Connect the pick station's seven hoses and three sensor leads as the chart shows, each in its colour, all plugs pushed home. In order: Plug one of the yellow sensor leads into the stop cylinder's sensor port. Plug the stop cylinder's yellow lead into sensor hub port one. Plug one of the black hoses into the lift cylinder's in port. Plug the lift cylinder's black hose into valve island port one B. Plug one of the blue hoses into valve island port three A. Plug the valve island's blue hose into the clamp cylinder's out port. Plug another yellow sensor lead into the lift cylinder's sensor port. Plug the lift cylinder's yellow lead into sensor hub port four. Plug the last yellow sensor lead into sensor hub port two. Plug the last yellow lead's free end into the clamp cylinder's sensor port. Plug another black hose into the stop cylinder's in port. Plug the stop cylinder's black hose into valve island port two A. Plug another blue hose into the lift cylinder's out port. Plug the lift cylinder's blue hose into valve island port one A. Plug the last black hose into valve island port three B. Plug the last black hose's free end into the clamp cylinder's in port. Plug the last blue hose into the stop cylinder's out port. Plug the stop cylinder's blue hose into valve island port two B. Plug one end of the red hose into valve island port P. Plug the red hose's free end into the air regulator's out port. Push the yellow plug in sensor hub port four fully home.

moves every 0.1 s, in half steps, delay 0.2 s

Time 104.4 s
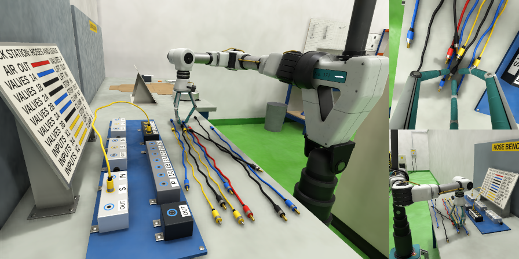C520 R489583495500600500401500487027t500480699i517510699m482510699e555510554

R504514498
R502508498
hold
Rt500498501
Rt500498502
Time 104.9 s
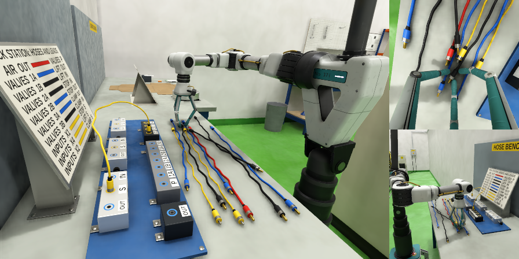C520 R490586495500600500401500487027t500481698i518510699m482510699e555510554

hold
Rt500497502
Rt500499501i499500500m501499500
R502502498t500502500i497498499m504498499
R502494498t500500501i499500500m501500500
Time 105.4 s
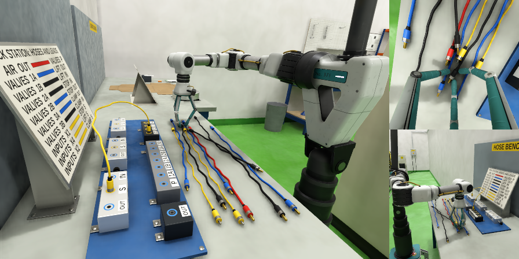C520 R490586495501600500401501487027t500481699i518510699m482510699e555510554

R502476498t500502500i497498499m503498499
R500460498t500500501i500500501m500500501
R502458498
Rt500499500
hold
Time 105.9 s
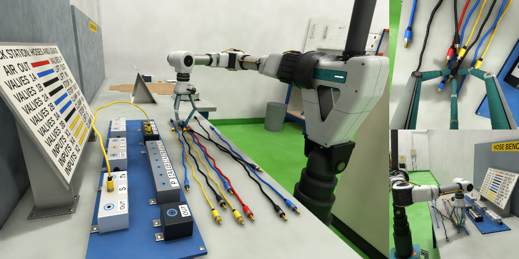C520 R489584495500600500401500487022t500482699i515509699m485509699e555510554

hold
R502494498
hold
R502500498
R502510498
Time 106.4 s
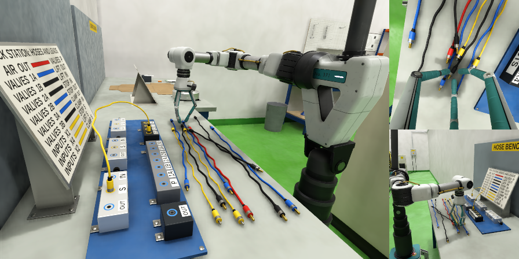C520 R489580495500600500401500487024t500481700i516509700m484509700e555510554

R504518498
R504522500
R502522500
R502520500
R502514498
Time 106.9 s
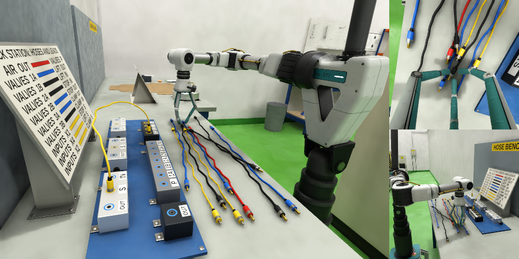C520 R489582495500600500401500487024t500481700i516509700m484509700e555510554

hold
hold
R502500498
Rt500504500i496497499m505497499
Ri495497499
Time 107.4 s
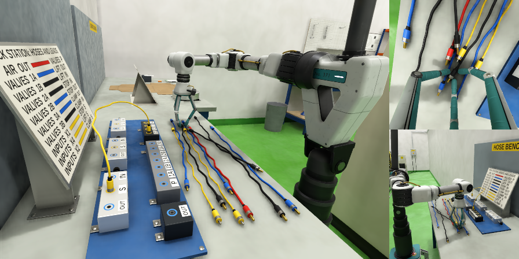C520 R489586495500600500401500487024t500482699i516509700m484509700e555510554

Rt500505500i495497500m505497500
Rt500505500i501500500m504498500
Rt500500499m504497500
Rt500499500m505496500
Rm505496499
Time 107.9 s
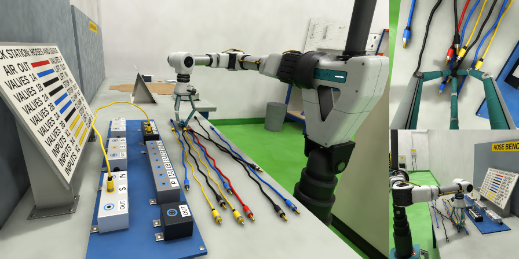C520 R489586495500600500401500487016t500485700i513508700m489507700e555510554

Rm506496499
Rt500503499i496499499m505496498
Rt500508497i490495497m510493495
R502498496
R501496486t500507498e490490497
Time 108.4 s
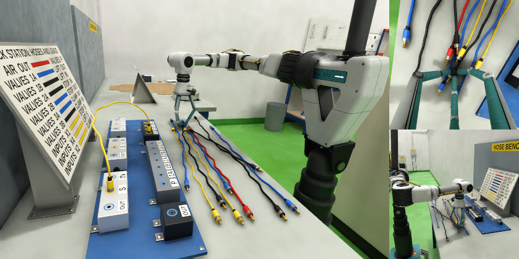C520 R489586495500600500401500487014t500484700i513508699m493506700e555510554

R499494478t500507498i496496498m508492496
R496494472t500506498i497497498m506493497
R497496474i497497499
hold
R501496490
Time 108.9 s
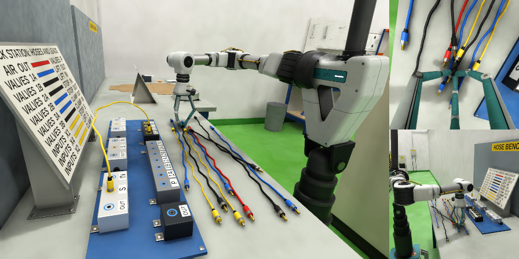C520 R489585492500600500401500487007t500486699i507505697m497505698e553509553

hold
hold
hold
R502498498t500504499i499498499m503496498
Rt500501500i500499500m501499500
Rt500499500i501500500m499500500
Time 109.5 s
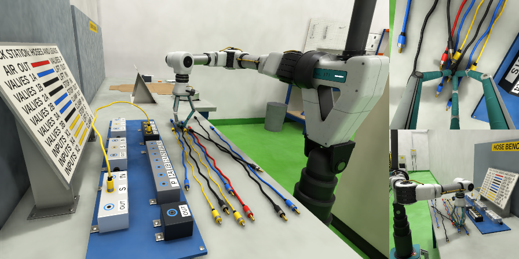C520 R488585490500600500401500487007t500486699i507505698m497505698e552508552

Rt500498500i501501500m498501500
Rt500498500i502501500m498501500
Rt500497500i502502500m497502500
Ri502502500
Ri502501500m498501500
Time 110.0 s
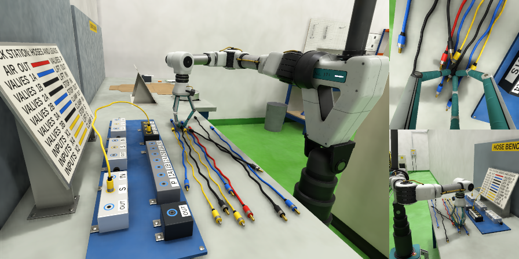C520 R488585490500600500401500487011t500483699i509506698m495506699e552508552

R502494498i503501501m492503501
R502486498t500501500i504501501
R502478498m494501500
R504470498t500500501i503501501
R504468498
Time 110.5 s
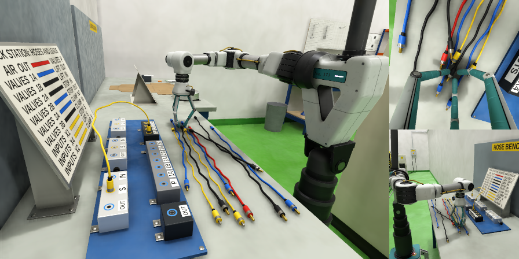C520 R488585490500600500401500487020t500482699i513508699m487510699e552508552

R502472498m499500500
R502478498
hold
hold
hold
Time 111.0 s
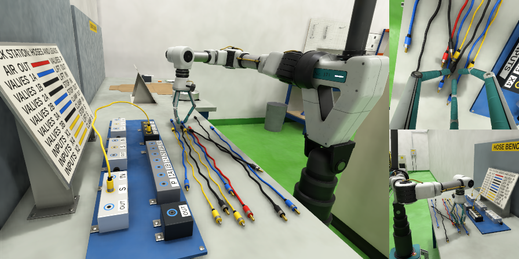C520 R488580490500600500401500487024t500481700i516509699m484509699e552508552

hold
R504504500500498500500t500498500i502501500m498501500
R506514500
R508524500500496500500t500499500
R508528500
R506526500
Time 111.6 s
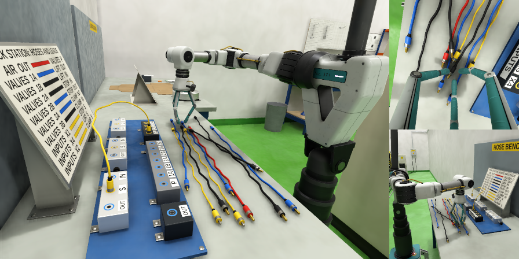C520 R488580490500600500401500486027t500480700i517510699m483510699e552508553

R504524500
R502518498
R504514498
hold
hold
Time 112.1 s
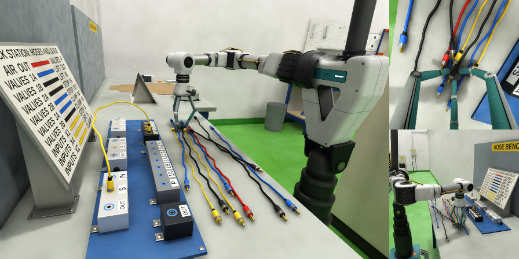C520 R489586490500600500401500485027t500480699i518510699m483510699e552509553

hold
R500498498t500500501i498499500m501499501
R502488498t500502500i495497499m504497499
R500472498t500500501i499499500m501499500
R502456498
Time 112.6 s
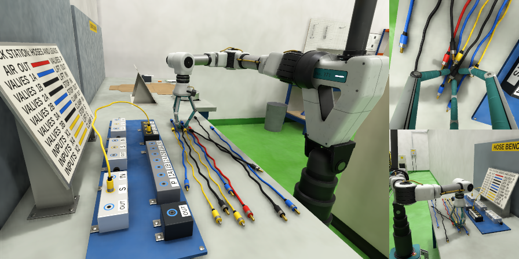C520 R489586490501600500401501485025t500481699i516510699m483510700e552509553

R504458500
hold
hold
hold
hold
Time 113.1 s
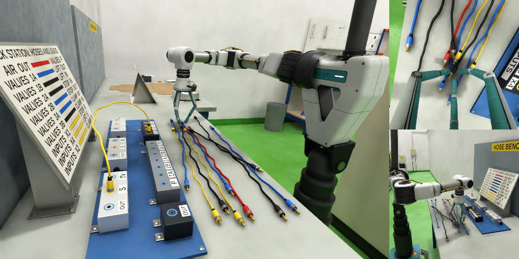C520 R489580490500600500401500485024t500481700i516509699m484509699e553508553

R502506498
R502516498
R502524498
R502524498
R502520498
R502516498
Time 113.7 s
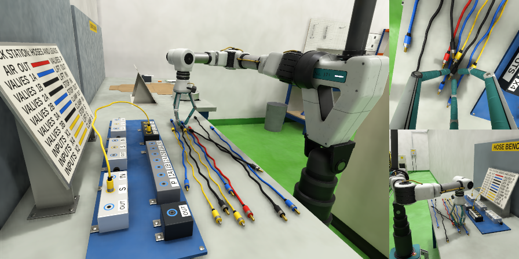C520 R489583490500600500401500485024t500481700i516509699m484509699e553509553

hold
hold
hold
Rt500504499i498499500m502499500
Rt500506499i496498500m504498500
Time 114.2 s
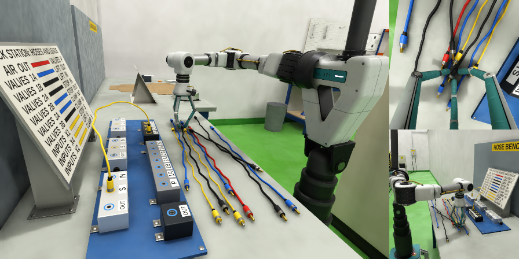C520 R489586490500600500401500485024t500481700i516509699m484509699e552509553

Ri496498500m504498500
Rt500504500i496498500m504498500
Rt500499500i501500500m504497500
Rt500499500i501500500m504497500
Rm505496500
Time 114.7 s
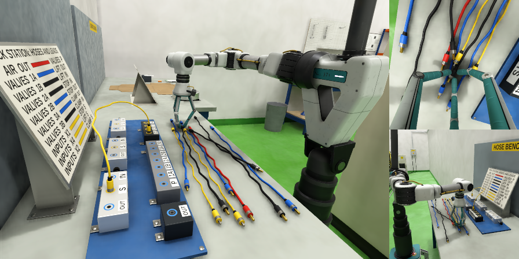C520 R489586490500600500401500485016t500486700i512508700m488508700e552509553

Rm505496500
Rm505496499
Rm506495499
Rm506496499
Rm506496499
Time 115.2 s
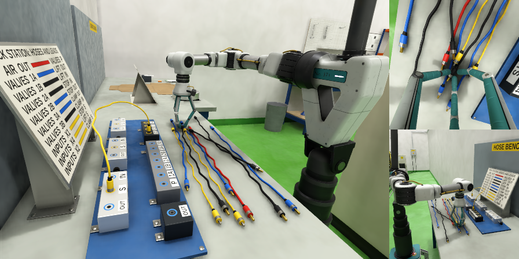C520 R489586490500600500401500485014t500484700i513508700m492505700e552509553

Rm506495499
Rm506495499
Rt500503499i496498499m505495497
Rt500509497i490494496m511492494
hold
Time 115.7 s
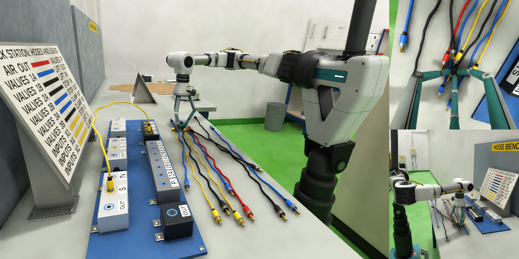C520 R489585490500600500401500485013t500483700i513508700m496504701e552509553

R500498504i493496498
R498496508i495497498
R495494514
R495496516
hold
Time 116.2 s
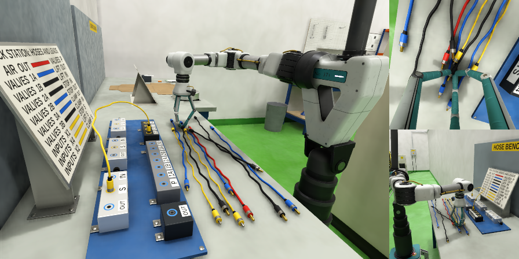C520 R489586491500600500401500485006t500485699i508505698m499504700e553509553

hold
R500496500
hold
hold
hold
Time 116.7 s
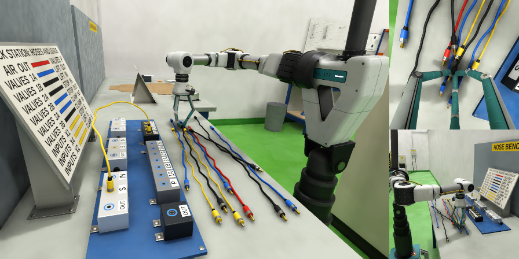C520 R488585493500600500401500485006t500485699i508504698m499504700e553509553

Rt500506499i497498499m506493497
Rt500503499i501501500m498498498
Rt500498500i506504501m489503499
Rt500497500i507504502m486505500
Rm487505501
Rm495502501
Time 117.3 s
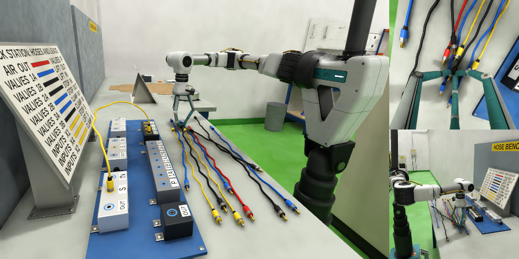C520 R488585493500600500401500485010t500485699i510506698m495505698e553509553

R502494498i501501500
R502486498
R502476498
R502468498
R504468498
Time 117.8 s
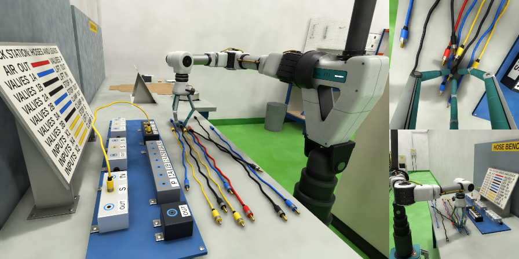C520 R488585493500600500401500485024t500482699i516509700m484509700e553509553

R504472498
R504480498
hold
hold
hold
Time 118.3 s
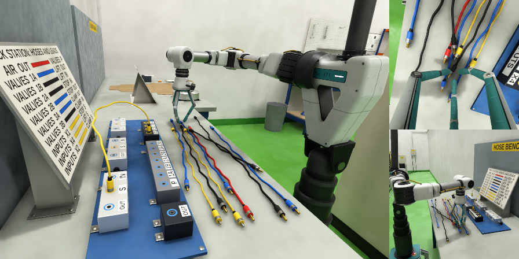C520 R488580493500600500401500485024t500482699i516509700m484509700e553509553

hold
R499498510488500497500
R499498524472500495500
R496500540456500492500
R495500550444500491500
R496500546446500493500
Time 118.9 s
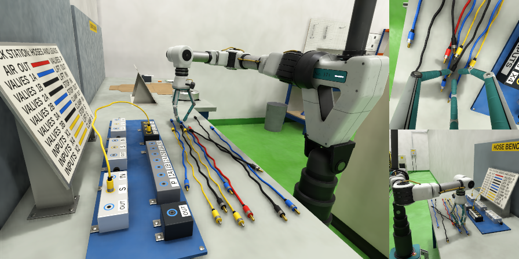C520 R488579494502600495401501485024t500482699i516509700m484509700e555509554

R496500532462502496500
hold
hold
R502496498
hold
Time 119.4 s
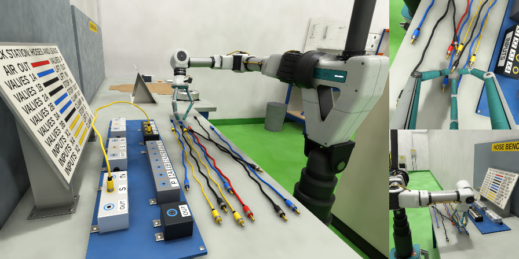C520 R487579500506594465401501485024t500482699i516509700m484509700e566512559

hold
R502498504492510500500
R501498512482522499500
R501500522472534498500
R503502526464542500500
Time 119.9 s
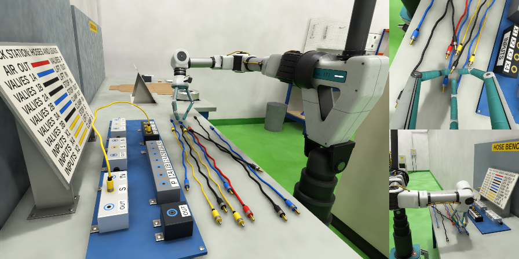C520 R487579500505593463401500488024t500482699i516509700m484509700e566513559

R503506526462544502500
R503512524464544504500
R503518516474532505500
R504524508
R502522500
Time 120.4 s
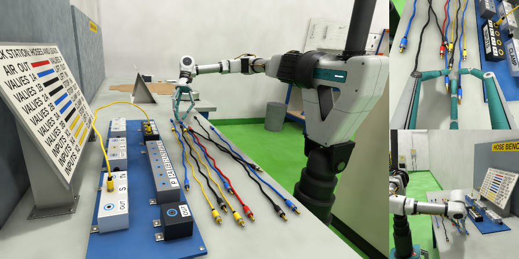C520 R486580503491581443401500515024t500482699i516509700m484509700e579515563

R502518498
R510510501
R520504501
R526500503
R528498502
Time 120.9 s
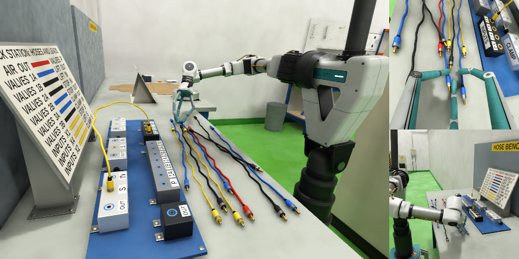C520 R486584504487579440402500520024t500482699i516509700m484509700e583515564

R528496502
R528496502
R530496504
R528496502
R520486501
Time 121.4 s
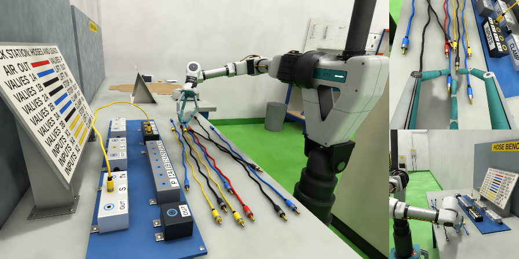C520 R491584505487579440402500521024t500482699i516509700m484509700e588516564

R508476498502498500500
R497466488512492497500
R489464475526486495500
R484468459542478494500
R483478449554472495500
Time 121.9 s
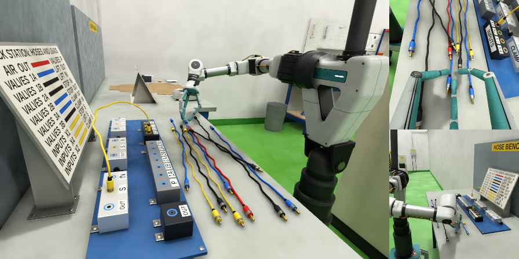C520 R494582505488580441402500520024t500482699i516509700m484509700e590515565

R483486443562468495500e375492469
R485490441566466498500e370488461
R487492445562470501500e382484460
R491492451554474505500e400476459
R494494464540480504500e424478466
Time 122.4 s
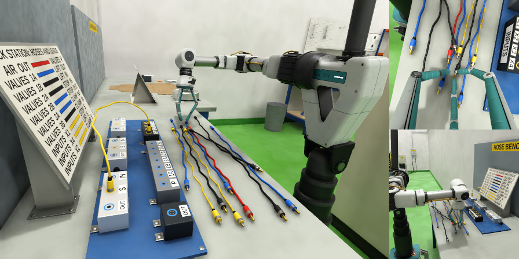C520 R491579497501597475400500498024t500482699i516509700m484509700e570513561

R497496474530484504500e443482475
R497498486
hold
R502496498
hold
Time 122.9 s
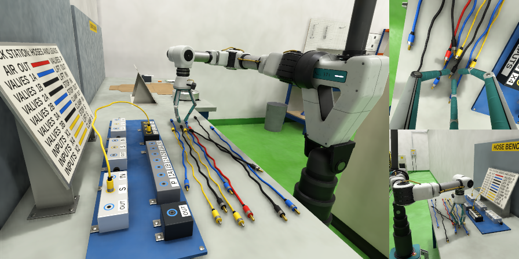C520 R489579492500600499401500486024t500482699i516509700m484509700e554509554

hold
R502506496t500498501i502501500m499501500
R504516496502498500500
R504526498t500499500
R504530498
R502530498
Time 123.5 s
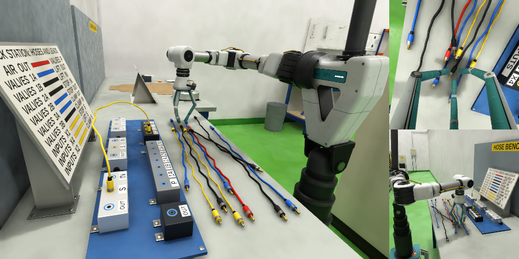C520 R489580492500600500401500486026t500480700i517510700m483510700e553509553

R502526498
R502520498
R502514500
hold
hold
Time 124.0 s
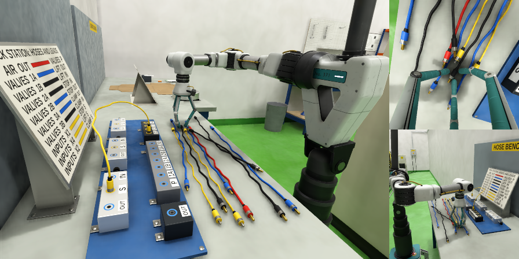C520 R489586492500600501401500485027t500480700i518510700m483510700e553510553

R504502498
hold
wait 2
Rt500505500i496497500m504497500
hold
Rt500505500m505497500
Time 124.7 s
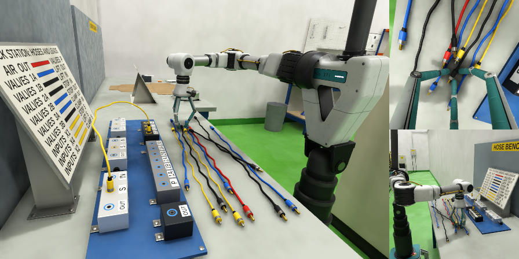C520 R489587492500600500401500485027t500480699i517510699m483510700e553510553

Rt500501500i500500501m505498500
R502502500t500504498i495497498m505497498
Rt500510496i487492495m511493495
Rt500516494i480488492m517489492
Rt500517494i482487492
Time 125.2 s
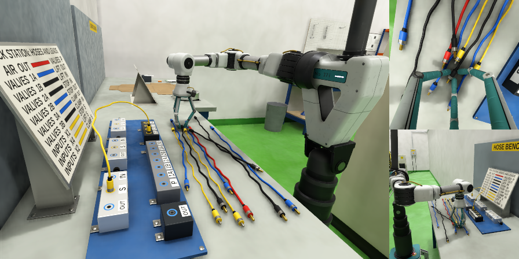C520 R489587492500600500401500485019t500484699i514508699m487508699e553510553

R502498496508500502500t500516495i489487494m508489496
R502498492524500503500i494488496m506488496
R503496488540500506500i495488496
R503496484548500509500i495487496m506487496
R505498484551500511500
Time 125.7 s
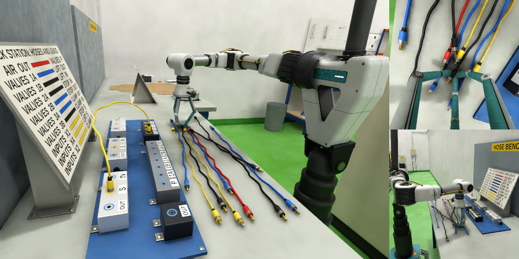C520 R489587492500600504401500485008t500486698i505507696m494507697e552509552

R505498484551500511500t500517494i496487496m505487496e419478434
R505498486554500509500
R505498486554500509500i497486497m504487497
R505500486554500509500e419480412
R505502486552500509500i499486498m503487497e421472404
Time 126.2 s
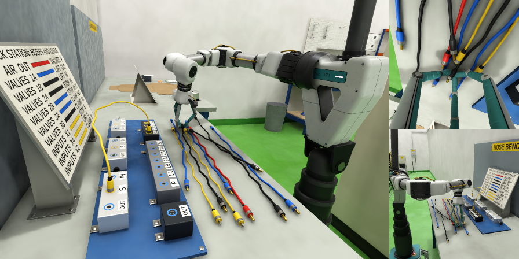C520 R489587492494593537401500485008t500485699i505506696m494505697e536505541

R505498488544500508500e435462410
R502488492i500490498m503486497e461466440
R502470498508500502500e495466484
R502452504488500499500e528474534
R504442506474500497500
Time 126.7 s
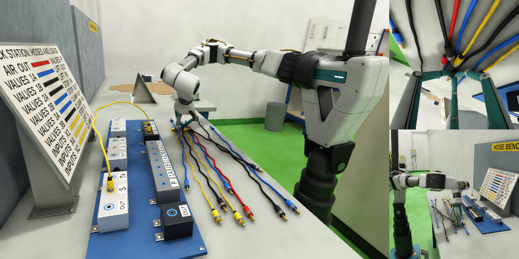C520 R489586491490575565401500485007t500484699i505503696m494505697e521499524

R504438508466500494500
R502448506470500494500t500519493i500489497m501487496
R502466504480500497500
R500482500
hold
